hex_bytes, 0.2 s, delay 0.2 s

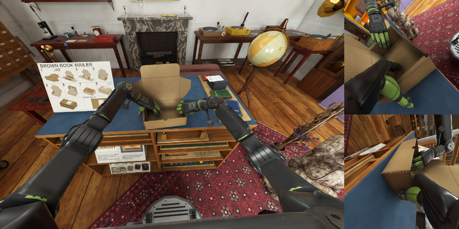R 85 522 514, -8 80 59, -100 -5 -8, 8, tips 15 54 123, 21 76 125, 4 77 124, -12 77 121, -27 78 109. L -144 532 493, -6 100 8, -100 -6 -4, 96, tips 15 12 123, 21 -106 124, 6 -106 126, -13 -107 121, -28 -104 102. Base. Head -4 47. Camera 1392, 0 73 68, 100 0 0

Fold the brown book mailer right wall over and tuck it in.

8377FC83D800800800FFF80080080080080080080080080080080080080080080080A80080380480B80D016800800800800800800800800800800800800800800800800800800800800
